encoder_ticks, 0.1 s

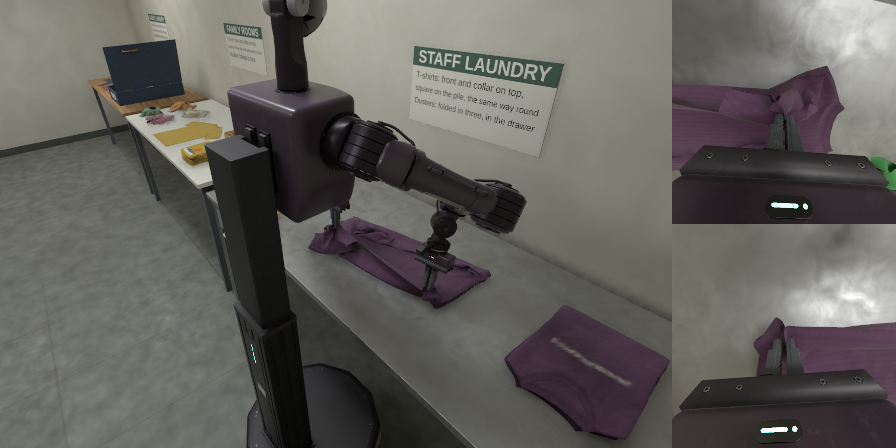R joints 57 43 -94 91 -74 -16 130, 350 -211 877, -24 -3 -97, -13 99 0, 6. L joints 34 54 -66 118 -81 -38 146, 313 196 936, 1 0 -100, -5 100 0, 3. Torso joints 902. Base. Camera -429 -747 1693, 52 66 -54, 77 -64 -4
2697,2536,982,3084,1201,1869,3525,6,2440,2660,1294,3385,1122,1615,3714,3,902,0,0,2048

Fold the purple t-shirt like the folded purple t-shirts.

2734,2502,939,3028,1209,1919,3509,6,2525,2639,1226,3303,1149,1677,3677,5,903,0,0,2048
